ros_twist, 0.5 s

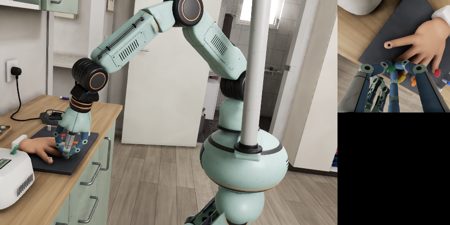R 417 442 36, 25 1 -97, 45 -88 11, 9, tips 0 -13 146, 10 6 145, -11 7 146. Camera -67 1116 431, 26 -92 -28, -94 -30 14

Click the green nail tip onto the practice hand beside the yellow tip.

twist: {linear: {x: -0.001, y: 0.000, z: 0.012}, angular: {x: 0.00, y: 0.00, z: 0.00}}
gripper: {position: 0.014}
thumb: {thumb_x: 0.002, thumb_y: -0.042, thumb_z: 0.019}
index: {index_x: 0.041, index_y: 0.025, index_z: 0.023}
middle: {middle_x: -0.048, middle_y: 0.037, middle_z: 0.031}
